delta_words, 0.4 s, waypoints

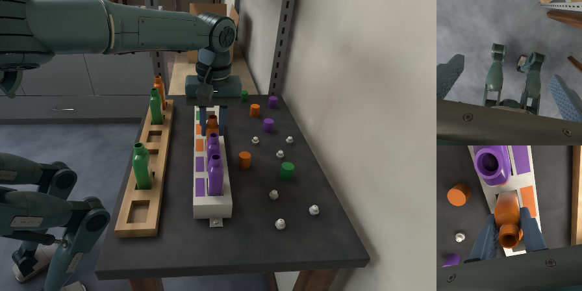R -5 336 502, 0 100 1, -100 0 -6, 28. L -483 101 987, 0 100 0, 73 0 -69, 110. Base. Camera 420, 2 60 80, 100 -3 0

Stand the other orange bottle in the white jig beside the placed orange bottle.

R down 2 near 2 tipaway 0 open 16 L right 0 B500500500
